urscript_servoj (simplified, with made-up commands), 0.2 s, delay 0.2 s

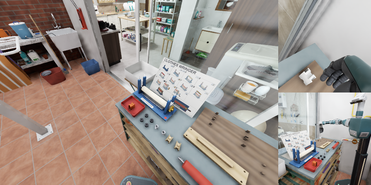R joints 104 89 -113 81 55 -90 105, 374 -679 168, 0 0 -100, -35 -94 0, 38, tips 15 20 124, 22 74 125, 4 73 125, -12 74 122, -28 76 109. Torso joints 794. Base. Camera 132 5 637, 69 10 -72, 14 -99 0
servoj([1.8206, 1.5568, -1.9679, 1.4128, 0.9682, -1.5775, 1.8320])
rq_move(153)
set_thumb([0.015, 0.020, 0.124])
set_index([0.022, 0.074, 0.125])
set_middle([0.004, 0.073, 0.125])
set_ring([-0.012, 0.074, 0.122])
set_little([-0.028, 0.076, 0.109])
set_torso([0.794])
set_base([0.000, 0.000, 0.0000])

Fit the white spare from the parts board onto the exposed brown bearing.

servoj([1.6356, 1.4162, -2.0416, 1.0473, 1.1507, -1.4058, 1.9460])
set_index([0.022, 0.074, 0.126])
set_little([-0.028, 0.075, 0.109])
